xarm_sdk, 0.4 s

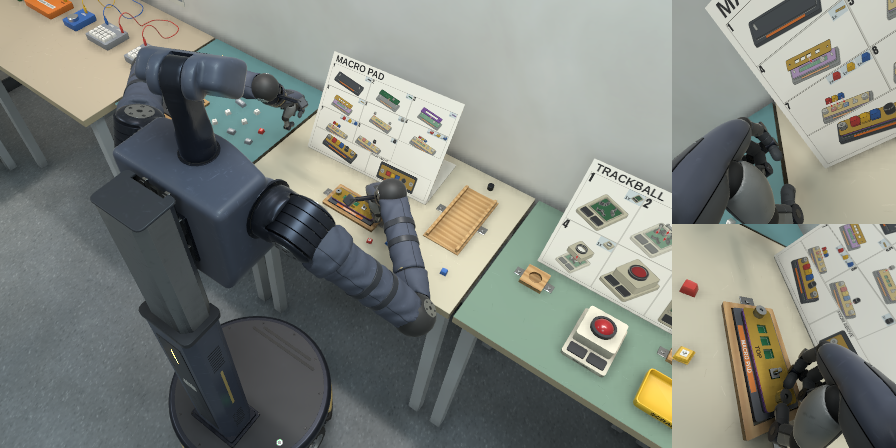R 450 -153 19, 0 -1 -100, 69 72 -1, 9, tips 17 30 107, 18 63 107, 6 44 66, -10 42 58, -22 41 53. L 537 189 113, 1 0 -100, -99 -15 -1, 17, tips 17 -24 106, 17 -70 108, 6 -43 74, -10 -40 66, -21 -39 59. Base. Camera -413 -671 1236, 50 37 -78, 59 -80 -1
right.set_servo_cartesian([449.5, -153.3, 19.0, -179.4, 0.3, 136.3])
right.set_gripper_position(77)
right.move_thumb(16.5, 30.0, 106.5)
right.move_index(18.1, 63.4, 107.5)
right.move_middle(6.2, 44.1, 65.6)
right.move_ring(-10.1, 41.7, 58.3)
right.move_little(-22.1, 41.4, 52.9)
left.set_servo_cartesian([536.7, 189.2, 112.9, -179.7, 0.0, -81.6])
left.set_gripper_position(152)
left.move_thumb(17.2, -24.3, 106.2)
left.move_index(17.0, -69.6, 107.8)
left.move_middle(6.2, -43.4, 73.9)
left.move_ring(-10.3, -40.3, 65.8)
left.move_little(-21.3, -39.3, 59.3)
base.move(0.0, 0.0, 0.0)

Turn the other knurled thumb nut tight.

right.set_servo_cartesian([450.7, -151.8, 19.6, -179.9, -0.2, 159.7])
right.set_gripper_position(80)
right.move_thumb(17.1, 30.1, 106.6)
right.move_index(18.1, 62.7, 107.5)
right.move_middle(6.2, 43.9, 72.2)
right.move_ring(-10.1, 41.2, 61.1)
right.move_little(-21.2, 38.9, 56.7)
left.set_servo_cartesian([536.8, 189.4, 112.7, -179.7, 0.0, -81.6])
left.move_thumb(17.6, -23.9, 106.2)
left.move_index(16.8, -70.1, 107.6)
left.move_middle(6.2, -43.2, 73.7)
left.move_ring(-10.4, -40.5, 65.8)
left.move_little(-21.0, -39.3, 59.3)
